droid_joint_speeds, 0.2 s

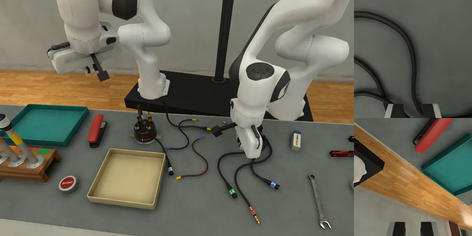R joints 20 -15 -11 126 -20 88 -40, 476 -360 1120, -25 -34 -91, 81 -59 0, 15. L joints 16 3 12 147 -1 30 -40, 459 151 888, 0 0 -100, -93 -36 0, 18. Camera 972 89 1440, -70 -23 -67, -28 96 -3

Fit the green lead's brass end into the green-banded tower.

[0.00, 0.00, 0.00, -0.01, 0.00, 0.00, -0.02, 0.81, 0.00, 0.04, 0.00, 0.00, 0.01, -0.04, -0.02, 0.77]
